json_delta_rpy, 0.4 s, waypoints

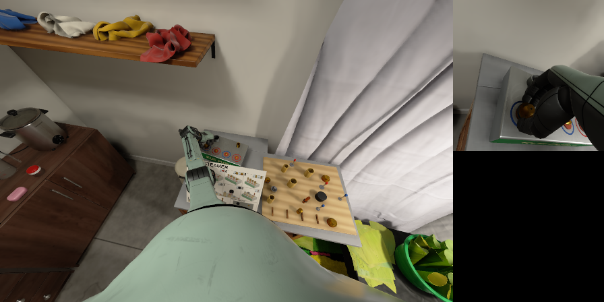R 790 109 882, 1 0 -100, 69 -72 1, 34, tips 19 29 149, 31 81 149, 8 83 150, -14 52 67. Base. Camera 103 29 1727, 60 -6 -80, -7 -100 2

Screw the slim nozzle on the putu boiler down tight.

{"arm": {"position": {"x": -0.5, "y": -0.3, "z": -0.6}, "rotation": {"roll": 0.2, "pitch": -0.1, "yaw": 17.6}, "grip": 0.38, "thumb": {"thumb_x": 0.3, "thumb_y": -5.6, "thumb_z": -0.9}, "index": {"index_x": 0.0, "index_y": 5.6, "index_z": 0.0}, "middle": {"middle_x": 0.0, "middle_y": 5.3, "middle_z": -1.0}, "ring": {"ring_x": 0.0, "ring_y": -2.0, "ring_z": 5.0}}}
